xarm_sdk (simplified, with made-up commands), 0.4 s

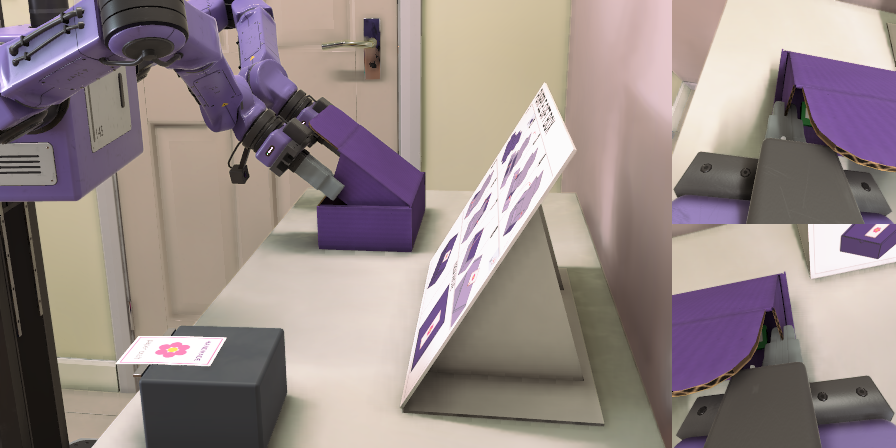R 498 -89 877, 78 -10 -62, -13 -99 1, 2. L 525 115 878, 78 -10 -61, -14 -99 -1, 2. Base. Camera 591 -1302 1198, -7 95 -30, 100 7 -3
right.set_servo_cartesian([498.4, -88.5, 877.3, 179.5, -51.7, -6.8])
right.set_gripper_position(14)
left.set_servo_cartesian([525.0, 114.6, 878.3, -179.3, -52.1, -8.4])
left.set_gripper_position(14)
base.move(0.0, 0.0, 0.0)

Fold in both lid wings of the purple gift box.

right.set_servo_cartesian([498.4, -88.7, 877.4, 179.2, -51.9, -6.7])
right.set_gripper_position(4)
left.set_servo_cartesian([523.0, 114.6, 879.6, -179.2, -52.2, -8.5])
left.set_gripper_position(177)
